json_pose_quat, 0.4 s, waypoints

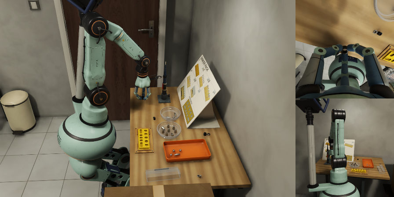R 243 34 88, 1 0 -100, -47 -88 0, 14, tips 0 -15 146, 12 8 146, -13 8 146. Base. Camera -214 -1216 987, 30 77 -56, 93 -36 0
{"arm": {"position": [0.243, 0.034, 0.088], "rotation": [0.002, -0.971, 0.240, -0.002], "gripper": 0.014, "thumb": [0.000, -0.015, 0.146], "index": [0.012, 0.008, 0.146], "middle": [-0.013, 0.008, 0.146]}, "base": [0.000, 0.000, 0.000]}

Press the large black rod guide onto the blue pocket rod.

{"arm": {"position": [0.294, 0.046, 0.220], "rotation": [0.003, -0.998, 0.057, -0.002], "gripper": 0.000, "thumb": [0.000, -0.005, 0.141], "index": [0.001, 0.000, 0.140], "middle": [-0.001, 0.001, 0.139]}}
